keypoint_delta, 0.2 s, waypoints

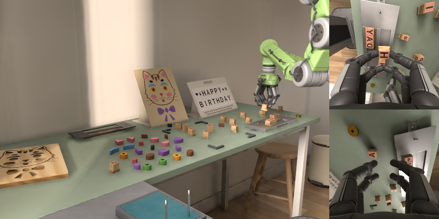R 506 333 1617, -6 100 -4, 49 -1 -87, 28, tips 18 -22 147, 18 22 147, -18 21 146, -18 -21 146. L 481 309 1499, 4 100 6, -73 -1 69, 17, tips 18 16 145, 18 -17 145, -18 -5 141, -18 5 141. Base. Camera 1170, 0 22 98, 100 0 0

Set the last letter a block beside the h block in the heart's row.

R490513525505500500496500505t500500500i500500500m500500500r500500500 L543520492515501487492500505t500476488i500535481m500520488r500480488 B500500500
